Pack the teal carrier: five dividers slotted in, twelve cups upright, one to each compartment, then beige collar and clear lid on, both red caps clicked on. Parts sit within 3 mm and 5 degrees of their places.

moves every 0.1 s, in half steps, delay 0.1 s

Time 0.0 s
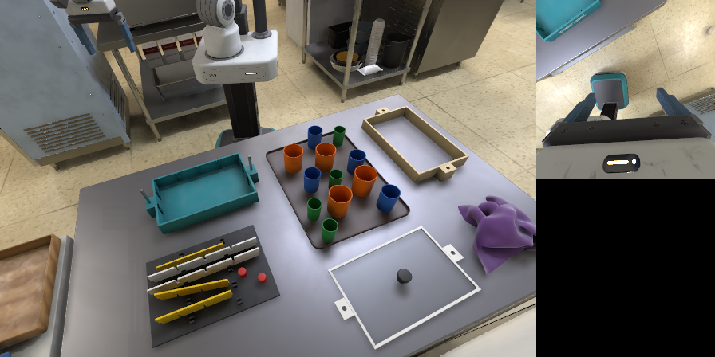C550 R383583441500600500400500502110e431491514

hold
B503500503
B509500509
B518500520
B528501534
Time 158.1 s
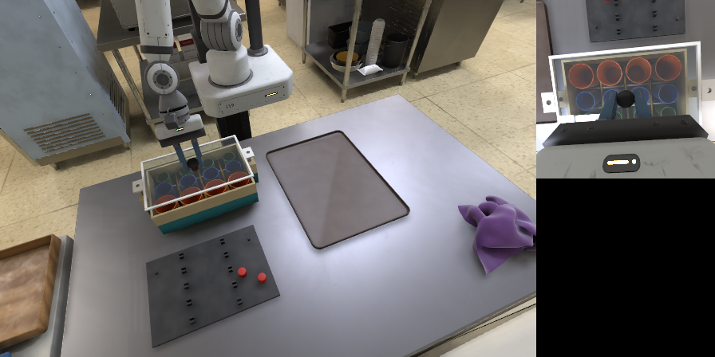C550 R441633371512594468407500464029e445498438

R501514501
R501514501
R501516501
R500516500
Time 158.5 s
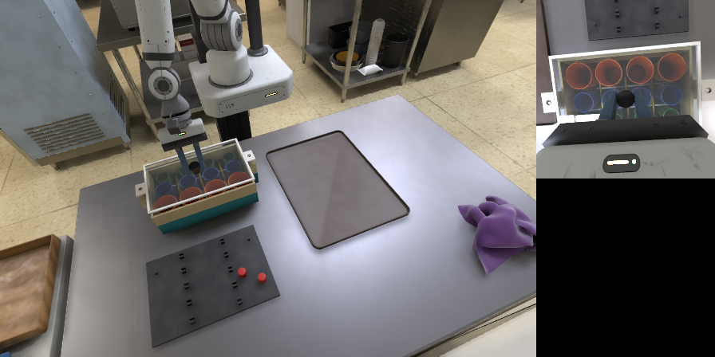C550 R441637371512594468407500464029e444500435

R500514500
R500512500
R499512501
hold
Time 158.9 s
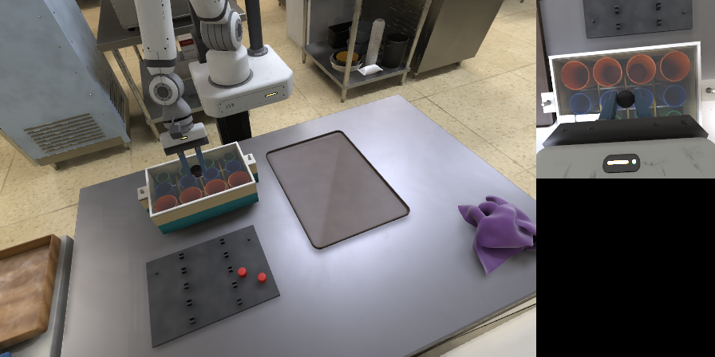C550 R441640371512594468407500464029e443501432

hold
hold
R500498500500500500500
hold
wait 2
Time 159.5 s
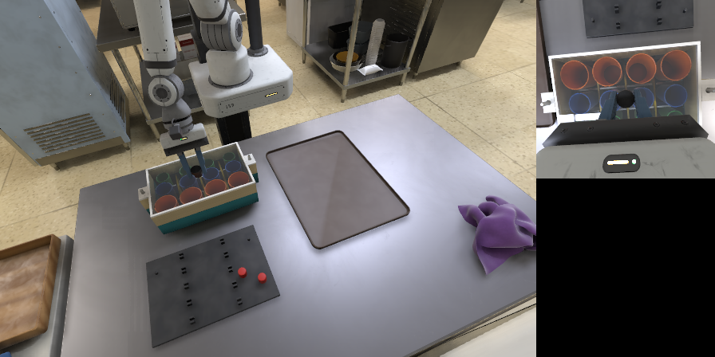C550 R441640371513594468407501464029e443502431

R500500500500500500511
hold
hold
hold
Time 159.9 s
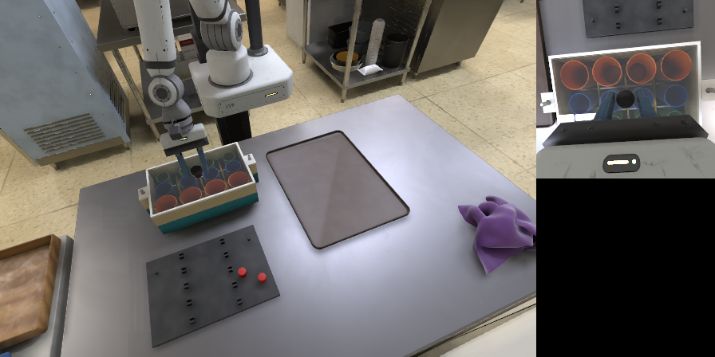C550 R441640371513594468407501464040e443502431

R500498500
R500480500
R501458499499500501500
R505444488499506501500
R510442477501516501500
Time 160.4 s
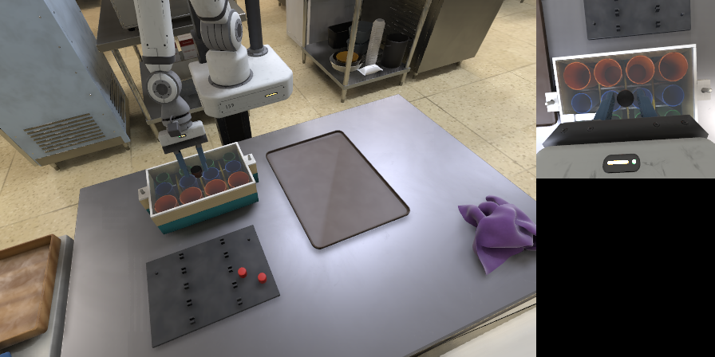C550 R441636371513594467407500464040e444500435

R515446465506524500494
R520466456508532500500
R524486446510538501500
R526502440510542501500
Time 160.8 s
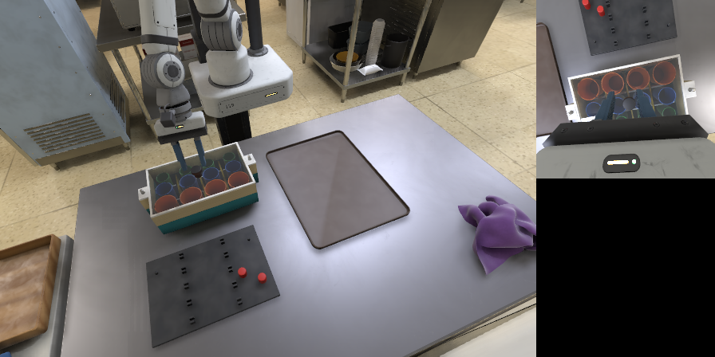C550 R444626365507595469402501478034e448497440

R530502433510548501500
R536500427511556499500
R541500416514564496500
R546502407515570495500
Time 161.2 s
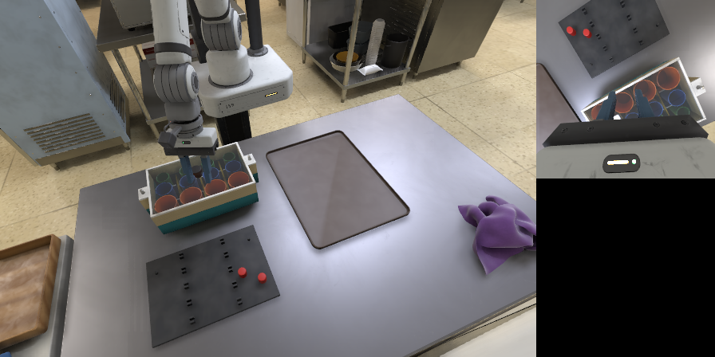C550 R450626352497597476401500511034e453502430

R550502402515574492500
R555504399514576491500
R555510399512576489500
R554526401511574488500
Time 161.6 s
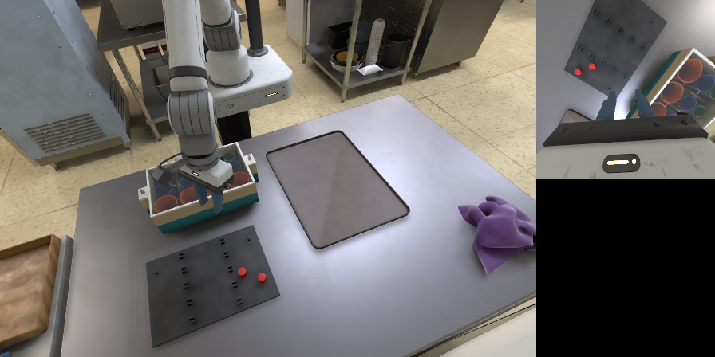C550 R460627333492599489418500558034e459513414

R550546405509568487500
R541574421505556488500
R531590442502542491500
R518586468500524494500
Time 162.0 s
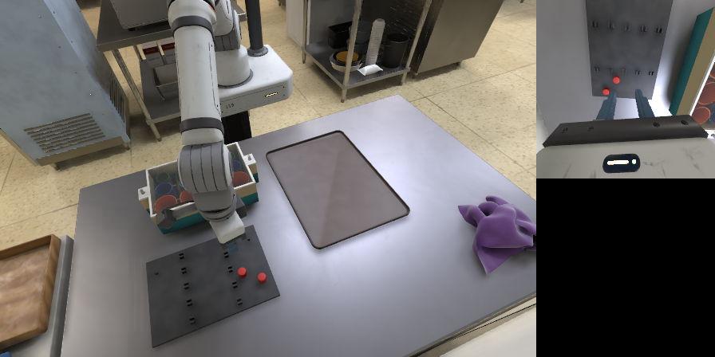C550 R471635314497600500454499589034e463534397

R508566485498510496500
R501534496
R500510500
R500500500
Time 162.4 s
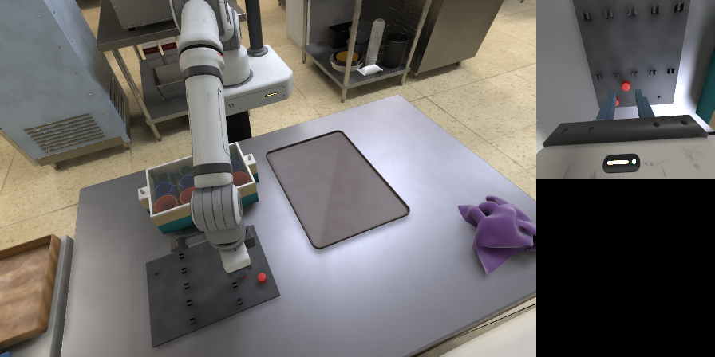C550 R473649310500600501464500593034e464545391

hold
hold
R499512501
R499532501
